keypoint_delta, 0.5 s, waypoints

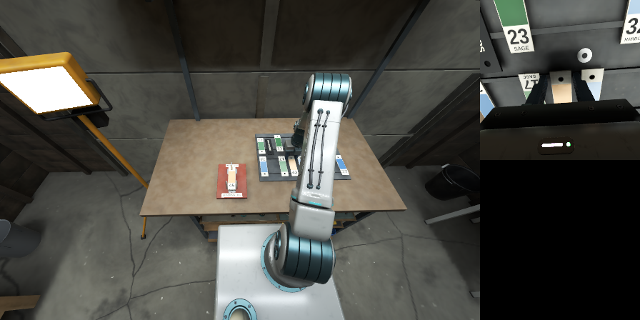R 285 767 577, -1 100 0, 100 1 3, 44. Base. Camera 795, 0 81 59, 100 0 0

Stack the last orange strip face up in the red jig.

R500496500515500501485500500 B500500500
